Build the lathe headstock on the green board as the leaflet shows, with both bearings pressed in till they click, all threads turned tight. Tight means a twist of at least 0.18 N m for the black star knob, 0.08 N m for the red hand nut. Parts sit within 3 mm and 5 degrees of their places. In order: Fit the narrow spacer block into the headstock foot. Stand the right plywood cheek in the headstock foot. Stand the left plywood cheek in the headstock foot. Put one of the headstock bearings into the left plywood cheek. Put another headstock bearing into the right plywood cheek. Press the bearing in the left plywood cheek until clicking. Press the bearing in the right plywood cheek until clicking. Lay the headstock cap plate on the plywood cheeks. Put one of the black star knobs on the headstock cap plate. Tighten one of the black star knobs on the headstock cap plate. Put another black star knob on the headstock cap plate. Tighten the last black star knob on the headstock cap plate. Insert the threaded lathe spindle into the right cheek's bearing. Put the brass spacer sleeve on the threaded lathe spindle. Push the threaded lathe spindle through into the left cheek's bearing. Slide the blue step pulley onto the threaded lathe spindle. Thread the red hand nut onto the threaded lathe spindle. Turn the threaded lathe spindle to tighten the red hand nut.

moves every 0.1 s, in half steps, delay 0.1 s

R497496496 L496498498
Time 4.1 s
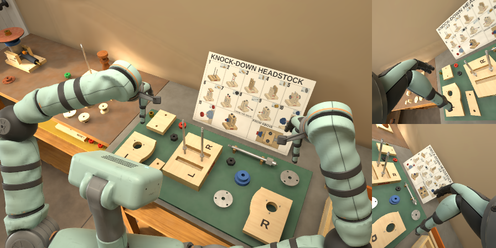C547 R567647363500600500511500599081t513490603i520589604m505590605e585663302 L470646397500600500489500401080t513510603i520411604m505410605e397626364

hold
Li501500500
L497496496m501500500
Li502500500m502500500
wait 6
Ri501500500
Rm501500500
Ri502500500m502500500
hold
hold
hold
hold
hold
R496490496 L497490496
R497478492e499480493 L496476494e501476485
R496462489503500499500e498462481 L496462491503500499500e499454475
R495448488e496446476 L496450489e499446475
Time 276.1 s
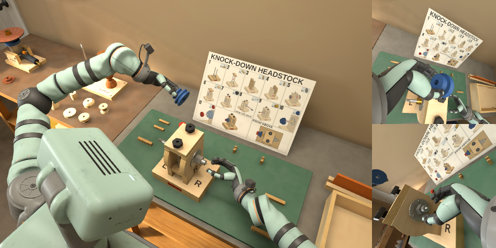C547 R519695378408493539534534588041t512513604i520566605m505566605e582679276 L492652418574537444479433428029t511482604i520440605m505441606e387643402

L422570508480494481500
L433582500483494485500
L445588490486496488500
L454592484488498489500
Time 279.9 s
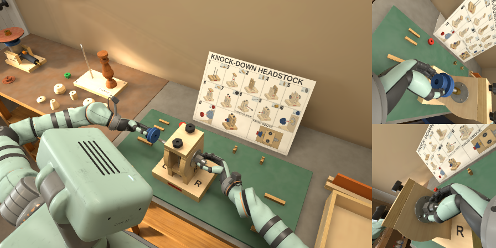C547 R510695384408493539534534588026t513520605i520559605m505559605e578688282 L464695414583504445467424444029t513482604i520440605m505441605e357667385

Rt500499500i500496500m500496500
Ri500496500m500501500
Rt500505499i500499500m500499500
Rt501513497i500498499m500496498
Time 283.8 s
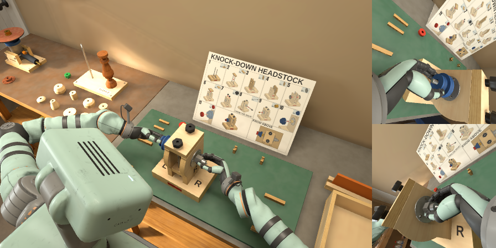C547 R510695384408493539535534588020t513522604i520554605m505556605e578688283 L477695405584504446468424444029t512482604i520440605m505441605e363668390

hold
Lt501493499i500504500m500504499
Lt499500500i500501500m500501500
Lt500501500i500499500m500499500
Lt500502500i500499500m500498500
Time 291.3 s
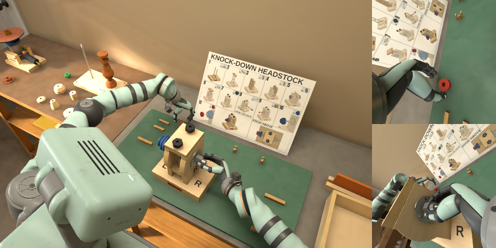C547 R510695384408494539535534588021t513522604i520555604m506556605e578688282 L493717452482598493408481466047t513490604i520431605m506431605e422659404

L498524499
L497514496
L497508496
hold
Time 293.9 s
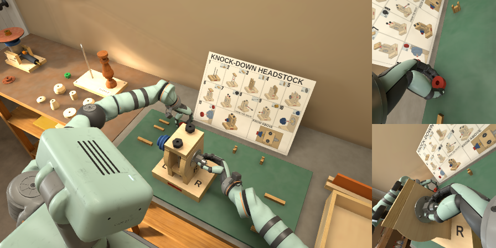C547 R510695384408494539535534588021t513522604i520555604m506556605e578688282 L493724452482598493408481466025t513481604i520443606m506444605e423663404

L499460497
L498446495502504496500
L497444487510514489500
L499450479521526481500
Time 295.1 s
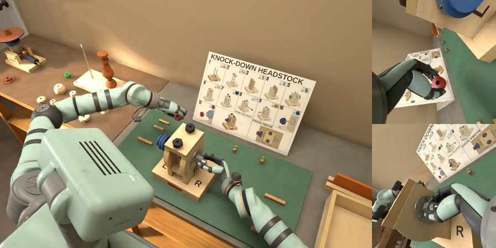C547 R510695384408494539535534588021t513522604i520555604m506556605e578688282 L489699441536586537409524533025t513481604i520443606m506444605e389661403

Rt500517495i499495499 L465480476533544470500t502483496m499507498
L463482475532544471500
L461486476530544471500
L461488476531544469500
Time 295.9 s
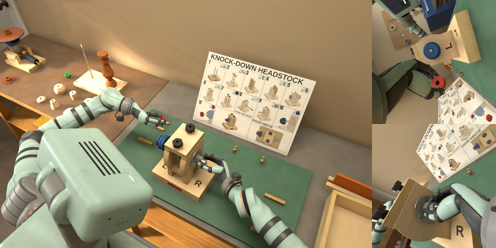C547 R510695384408494539535534588021t513522604i520555605m506556605e578688282 L474692429589538525465520591025t513481604i520443606m505444605e374681393

L468500470531544469500
L472502470531544469500
L479506471532544471500
L486508470532544471500
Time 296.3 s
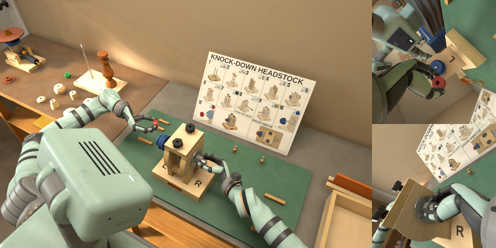C547 R510695384408494539535534588021t513522604i520555605m506556605e578688282 L468692422599513500500499600025t513481604i520443606m505444605e375684392

L492510467530542471500
L499512466530540472500
L504510470524534479500
L505506476519524485500
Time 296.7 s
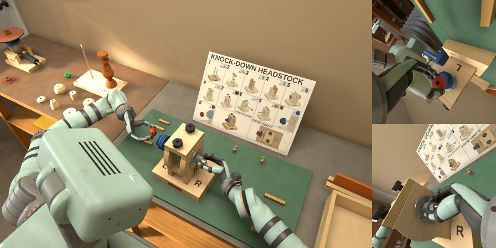C547 R510695384408494539535534588021t513522604i520555605m506556605e578688282 L466694415596497473525476594025t513481604i520443606m505444605e381683395

L505502487511512492500
L501500494
L499498497
hold
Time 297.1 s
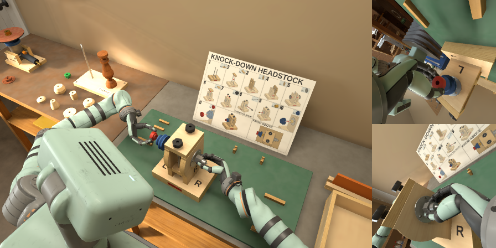C547 R510695384408493539535534588021t513522604i520555605m506556605e578688282 L467695412592493462534466588025t513481604i520443606m505444605e384683397

L501496498500502500500
L506494492501504503500
L514494485503504504500
L514494485503502504500
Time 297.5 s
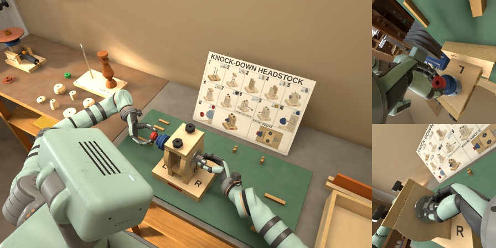C547 R510695384408494539535534588021t513522604i520555605m506556605e578688282 L468695411592495460536466587025t513481604i520443606m505444605e385682397

L513496488
L510496489
L509496491
hold
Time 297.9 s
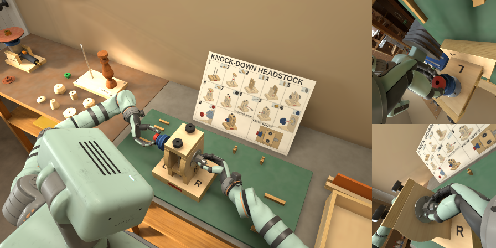C547 R510695384408494539535534588021t513522604i520555605m506556605e578688282 L470695409592496460537466587025t513481604i520443606m505444605e386683397

L505498494500502500500
hold
hold
L502496496
L498496499
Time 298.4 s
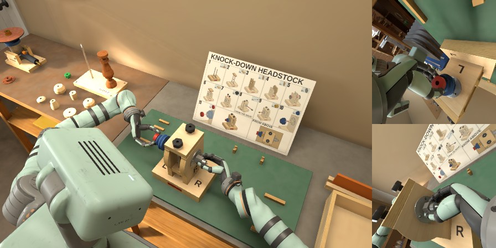C547 R510695384408494539535534588021t513522604i520555605m506556605e578688282 L470695409591496459537466586025t513481604i520443606m505444605e386683397

L492496503
L488496505
L487498504
L489498504
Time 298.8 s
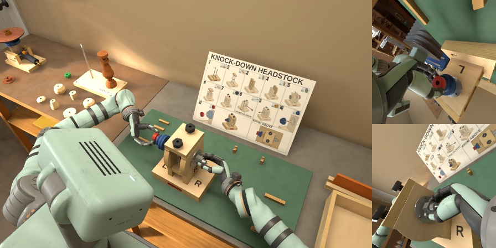C547 R510695384408493539535534588021t513522604i520555605m506556605e578688282 L469694410591496459537466586025t513481604i520443606m505444605e386682397

hold
hold
hold
L505496494
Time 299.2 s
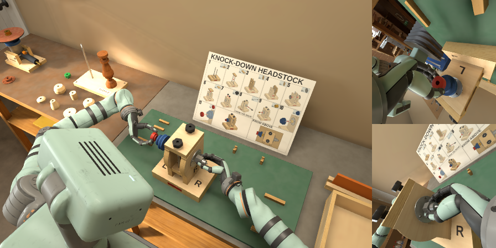C547 R510695384408493539535534588021t513522604i520555605m506556605e578688282 L468695411591496459537466586025t513481604i520443606m505444605e385682397

L512496490
L513498488
L510498489
L506498492
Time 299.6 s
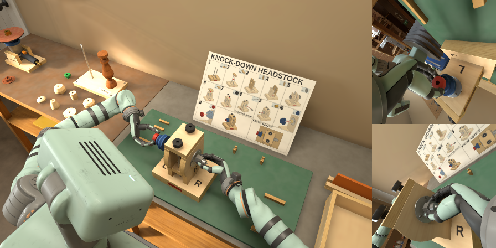C547 R510695384408493539535534588021t513522604i520555605m506556605e578688282 L470695409591496459537466586025t513481604i520443606m505444605e386682397

L505498494
L504496496
L502496496
hold
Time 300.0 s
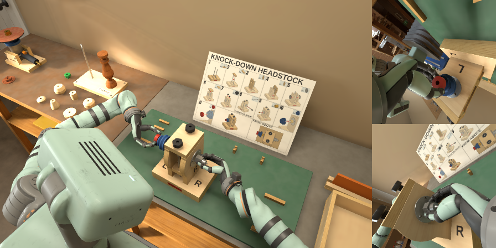C547 R510695384408494539535534588021t513522604i520555605m506556605e578688282 L471695408591496459537466586025t513481604i520443606m505444605e386683397

hold
L504498496
L505498494
L504496496
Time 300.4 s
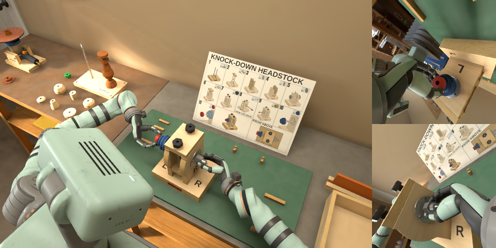C547 R510695384408494539535534588021t513522604i520555605m506556605e578688282 L472695408591496459537466586025t513481604i520443606m505444605e387683397

hold
hold
L499496497507500495500
R498500499497500501500 L500498496514500489500
R498500499494500504500 L502498496528500480500
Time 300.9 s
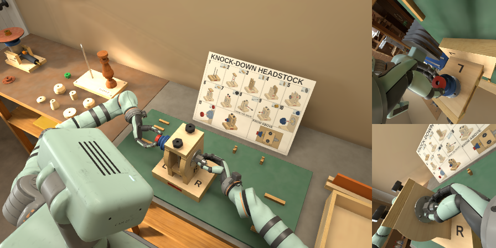C547 R510695384408494539535534588021t513522604i520555605m506556605e578688282 L472695408591496459537464585025t513481604i520443606m505444605e387683397

R498500499490500506500 L501500498544500471500
R498500499486500511500 L501500498566498457500
R498500499480498512500 L503500499583498446500
R496500498479498514500 L503500499590500440500
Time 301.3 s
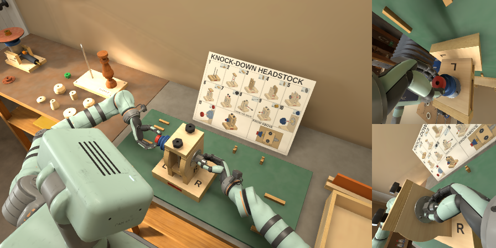C547 R510695384409492540533542585021t513522604i520555605m506556605e579686283 L472695408590490457525430567025t513481604i520443606m505444605e381683395

R496500498480500512500 L503500499594500438500e457532465
R497500496480500512500 L503498499594500438500
R497500496479500514500 L502498501594500438500
R496500498478500513500 L504498502594500438500
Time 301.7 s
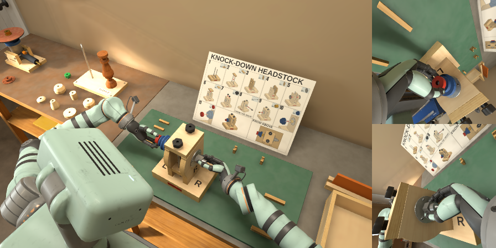C547 R511695384409489541528557577021t512522604i520555605m506556605e581680285 L472695408583485446484401502025t513481604i520443606m505444605e372688388

R496498498478500513500e509454518 L503496499592498437500
R497498496479500514500 L503496499592500437500
R497500496482498513500 L503496499585500442500t500483496i498510497m500506498e524580443
R496500498487498507500 L501498498552498463500
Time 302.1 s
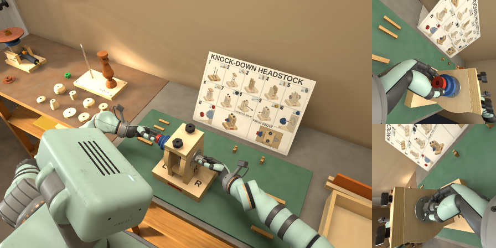C547 R511695384411487543522571567021t512522604i520555605m506557605e582672288 L473695408577491436444442441025t513481604i520443606m505444605e368702377

R497498496 L501498498
R497498496
hold
hold
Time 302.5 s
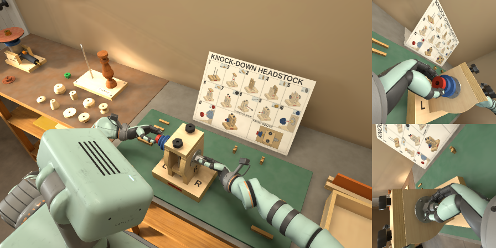C547 R511695384411486543519575563021t512522604i520555605m506556605e583668290 L473695409576494435438466430025t512481604i519443606m505444605e371708372

Rt502517495m499491497
hold
L500496496
hold
hold
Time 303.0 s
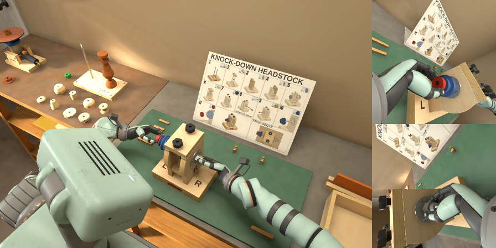C547 R511695384411486543519575563021t512522604i520555605m506556605e583668290 L473695408576494435437466430025t512481604i519443606m505444605e371708372

hold
R497498496502500501500t501509498i500498499m500496498 L501496498497502501500t501491498i500505499m500503499
R497498496503500499500t499500500i500499500m500499500 L499496497494502504500t500499500i500501500m500501500
R496498498504500497500t500499500i500501500m500501500 L499498497490500506500t500501500i500499500m500499500
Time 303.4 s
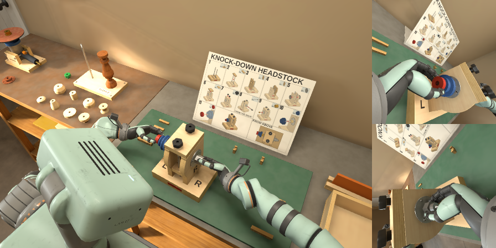C547 R511695384411486543519575563021t513522604i520555605m506556605e583668289 L473695408576493435437464431026t512481604i520443606m505443605e371708372

R496498498505500498500t500499500i500502500m500502500 L499496497486500511500t500501500i500498500m500498500
R497498496509500496500t500499500i500503500m500503500 L499496497473502518500t501502500i500498500m500498500
R497496496513500491500t499498500i500503500m500503500 L499496497457502528500t501503500i500497500m500498500
R498496499518500487500t499493499i500507500m500506500 L497498496436502542500t501508500i500491500m500490500
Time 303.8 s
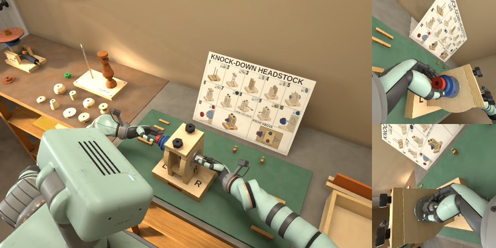C547 R510695384410487542521571567026t513519605i520557605m506559605e582671288 L473695408576490436442446439030t512484605i520440606m505441606e370705375

R499496497523500485500m500506500 L497498496418502553500t500505500m500489499
R501496498526500484500t500496500i500505500 L497498496409502557500t500503500i500495500m500492500
R501496498526500484500 L497496496409502557500m500498500
R499496497526500484500 L496496498410502560500m500501500e537462543
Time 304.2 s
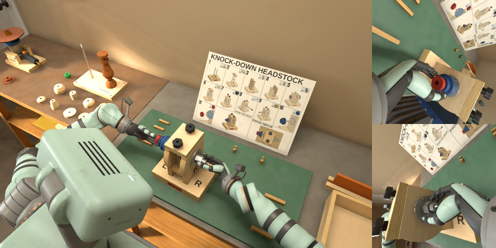C547 R510695384409490540528558577038t512514604i520563605m506564605e581679286 L472695408580482442466408481044t512489605i520433606m505431605e370692384

R499496497526500484500 L497496496410502560500
R499496497526500484500 L498494495410500558500
R498496499529500483500 L498494495410500558500
R498498499527500482500 L498496495410502560500
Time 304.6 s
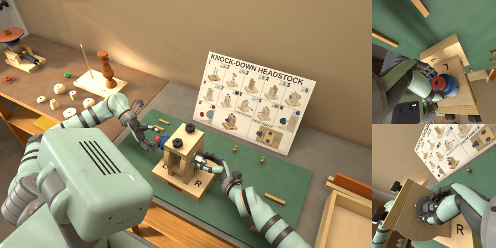C547 R510695384408494538534534588039t512514604i520564605m506565605e579686283 L472695408589484457513419557044t512489605i520433606m505432605e377685393

R499496497526500484500 L500494496410502560500
R499496497526500484500 L500494496412500559500
R499496497526500484500 L500494496410500558500
R499496497526500484500 L499494497410500558500
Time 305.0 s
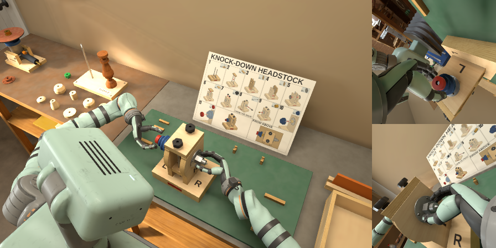C547 R510695384407498537537511592039t512514604i520564605m506565605e576692281 L472695408593498463536487592044t512489605i520433606m505432605e386685396

R499496497526500484500 L501494498410500560500
R499496497526500484500 L501494498410500560500
R499496497523500485500e492512503 L499496497417500554500
R499498497516500490500 L499498497448502532500
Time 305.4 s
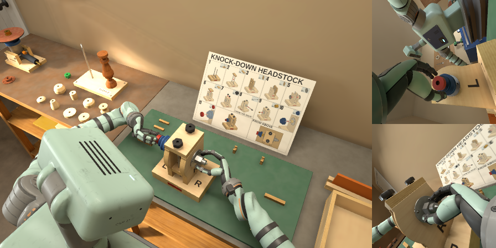C547 R510695384407502537537491592039t512514604i520564605m506565605e573697280 L472694408591511461527555579044t512489605i520433606m505432605e389689395

L499496497481500511500
L499496497497500501500
hold
hold
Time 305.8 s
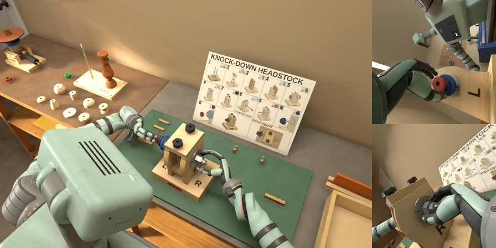C547 R510695384407503538537482591039t512514604i520564605m506565605e573698280 L472695408589514457518575563044t512489605i520433606m505432605e388691394

Rt500504500i500498500m500498500 Lt500497500i500503500m500503500
Rt500506500i500496500m500495500 Lt500495500i500505500m500505500
Li500505500
Rt500505500i500496500m500495500 Lt500495500i500506500m500505500
Rt500504500i500496500m500495500 Lt500495500i500507500m500505500
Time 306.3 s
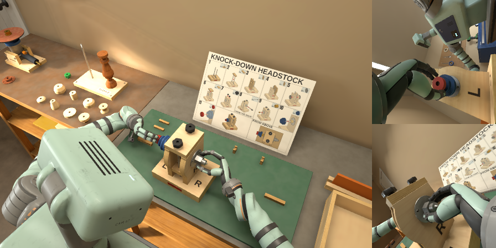C547 R510695384407503538537483591031t513518605i520561605m506561605e573698280 L472695408589514457518575563036t512486605i520437606m505436605e388691394

Rt500504500m500495500 Li500507500m500505500
Rt500499500i500497500m500495500 Lt501500500i500507500m500505500
Ri500497501m499500500 Lt500501500i500502499m500505500
Ri500496501m500501500 Lm500505500
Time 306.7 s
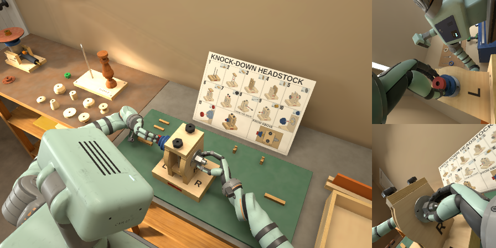C547 R510695384407503538537483591025t513519605i520557605m506556605e573698280 L472694408589514457518575563028t512484605i520443606m505442605e388691394

Rt500502500i500501500m500499500 Lm500505500
Rt500508499i499499499m500496499 Lt501492499i500507499m500502499
Rt501510498i499498499m500495499 Lt501486497i499509498m500504498
Ri499496499 Lt502481496i499511498m500506497
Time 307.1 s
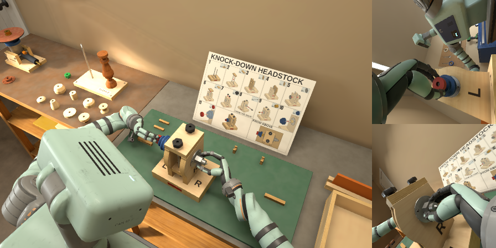C547 R510695384407503538537483591024t513520605i520557605m505556605e573698280 L472694408589514457518575563027t512483605i520444606m505444606e388691394

Rt501510498i500495499m500495498 Lt502485496
R498496499497500501500t500511498m500494498 Lt502486497
R498496499493500505500t500511497 L501498498504500497500t502485496i498511497
R499498497487500509500t500512497i499494499m499493498 L501498498509500496500t502483496m500507497
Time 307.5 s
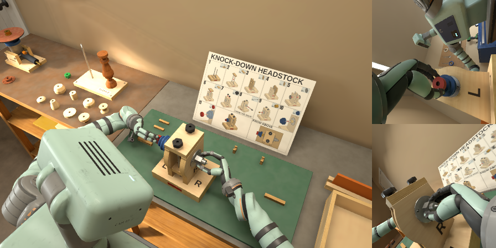C547 R510695384407503538537485592022t513521605i520556605m506556605e573698280 L472694408589514457519575564025t512482604i521444606m505444605e388691394

R499498497473500518500t501513497 L499498497515500492500
R498498499457500528500m499492498 L500498496522498487500t502484496
R498500499436500542500i499494498m500492497 L500498496533498479500
R499500497419500553500t502514496e528442521 L499500497544500471500
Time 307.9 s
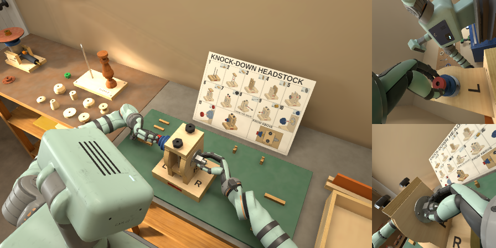C547 R510695384407497538537516592021t512521605i520555605m505556605e575695281 L472695408591513460524563574025t512482604i520444606m505444605e389690394

R497500496410500558500t502515496m500492497 L501500498547500468500
R497500496408500559500 L501498498549500469500
R497500496408500559500t503516495i499494498 L499498497548500471500
R497498496410498560500t503517495m500491497 L499500497547500470500
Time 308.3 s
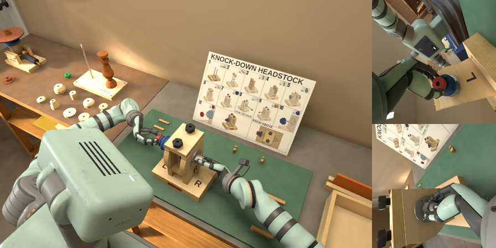C547 R510695384412485545515582556021t512521605i520555605m505555605e580681286 L472695408593505463535525590025t512482604i520444606m505444605e390688396

R496496496410498560500 L501500498547500468500
R497496496410498560500 L501498498549500469500
R497496496411500561500 L501498498548500471500
R497494496412500559500 L501498498547500470500
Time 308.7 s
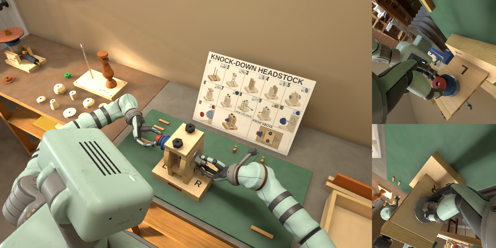C547 R510695384420482557471595489021t512522604i521555605m506555605e580677292 L472695408593497463536482592025t512482604i520444606m505444605e387686396

R497494496410500560500 L501498498547500468500
R496494498410500560500 L501498498547500468500
R498494499411500561500 L501498498547500470500
R498494499411502561500 L501496498547500470500
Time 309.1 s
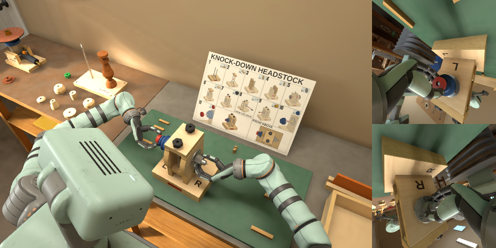C547 R510695384425490566441555441021t513522604i521555605m506556606e577680298 L472695408591490460529447580025t512482604i520444606m505444605e383684396

R498494499410502560500 L501496498547500468500
R498494499410500560500 L503496499547498468500
R500494500410500558500 L503496499547498470500
R500496500410502558500 L501496498547500470500
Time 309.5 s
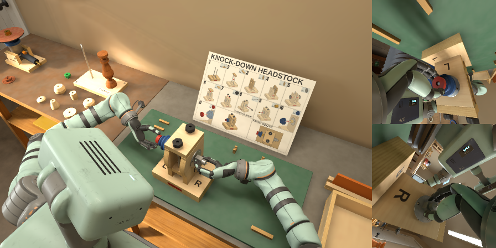C547 R510695384427505568433476430021t514522604i521555605m506556606e573686301 L472695408588484456513417554025t513481604i520443606m505444605e378685393

R500496500410502560500 L501496498547500468500
R500496500411502561500 L503496499547500468500
R502496501411502561500e501516476 L503496499547500470500i498513496
R502496501410500560500 L502496496547500470500
